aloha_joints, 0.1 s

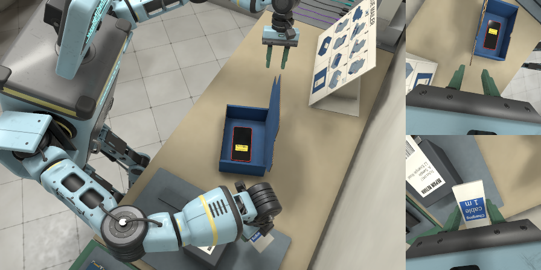R joints 117 35 -99 66 96 -86 -112, 617 -288 126, -1 0 -100, 61 79 -1, 54. L joints 125 36 -97 60 118 -86 -63, 626 252 238, 2 -37 -93, -100 -5 0, 39. Torso joints 448. Base. Camera 551 -598 1072, -11 53 -84, 98 18 -2
[2.174, 0.629, -1.685, 1.044, 2.056, -1.506, -1.097, 0.35, 2.034, 0.610, -1.730, 1.155, 1.680, -1.506, -1.953, 0.49, 0.448, 0.000, 0.000, 0.000]

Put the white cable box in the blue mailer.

[2.176, 0.630, -1.684, 1.044, 2.056, -1.507, -1.097, 0.35, 2.066, 0.641, -1.746, 1.410, 1.683, -1.491, -1.594, 0.40, 0.447, 0.000, 0.000, 0.000]
